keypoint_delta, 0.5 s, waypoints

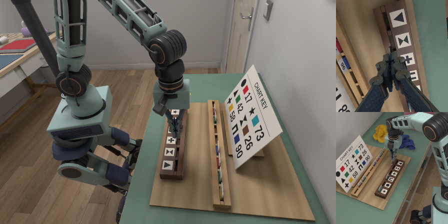R -13 451 410, 1 100 0, -99 1 12, 0. Camera 592, -6 66 75, 100 9 0

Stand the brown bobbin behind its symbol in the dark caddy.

R495536494495501498504501497
